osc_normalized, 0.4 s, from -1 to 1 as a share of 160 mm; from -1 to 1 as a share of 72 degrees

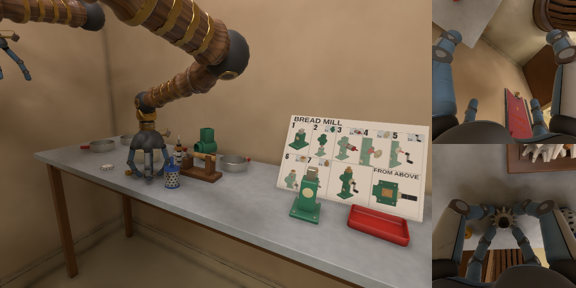R 580 120 22, 0 0 -100, -67 -74 0, 58, tips 0 -38 179, 38 -1 178, 0 39 178, -38 0 179. L 279 678 389, 0 0 -100, 0 -100 0, 195, tips 0 110 179, 110 0 179, 0 -110 179, -110 0 179. Camera 77 -555 365, 79 55 -26, 58 -82 3

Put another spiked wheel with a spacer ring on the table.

[0.003, -0.001, 0.339, 0.000, 0.000, 0.000, 0.40, 0.000, 0.000, 0.000, 0.000, 0.000, 0.000, 0.000, 0.000, 0.000, 0.000, 0.000, 0.000, 0.000, 0.000, 0.000, 0.000, 0.000, 0.000, -1.00, 0.000, 0.000, 0.000, 0.000, 0.000, 0.000, 0.000, 0.000, 0.000, 0.000, 0.000, 0.000]
